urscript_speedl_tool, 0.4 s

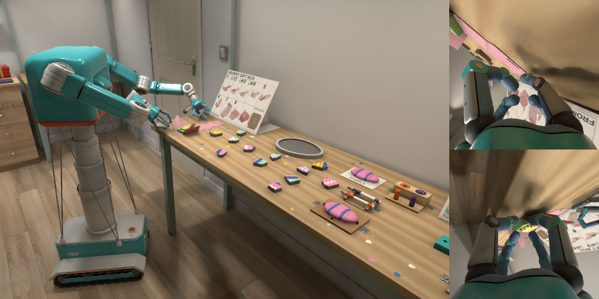R -301 577 1543, 73 68 8, 64 -72 27, 27, tips 0 -20 123, 20 0 123, 0 20 123, -20 0 123. L -107 594 1706, 50 62 -61, -40 78 48, 6, tips 0 0 123, 19 0 91, 0 -20 91, -19 0 90. Base. Camera 615, 1 42 91, 100 -1 0

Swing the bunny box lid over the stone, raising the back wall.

speedl(in_tool([0.012, 0.008, 0.015, -0.01, 0.00, 0.01]), a=5) # right
rq_move(200) # right
set_thumb([0.000, 0.000, 0.000]) # right
set_index([0.000, 0.000, 0.000]) # right
set_middle([0.000, 0.000, 0.000]) # right
set_ring([0.000, 0.000, 0.000]) # right
speedl(in_tool([0.000, 0.000, 0.000, 0.00, 0.00, 0.00]), a=5) # left
rq_move(242) # left
set_thumb([0.000, 0.000, 0.000]) # left
set_index([0.000, 0.000, 0.000]) # left
set_middle([0.000, 0.000, 0.000]) # left
set_ring([0.000, 0.000, 0.000]) # left
set_base([0.000, 0.000, 0.000])
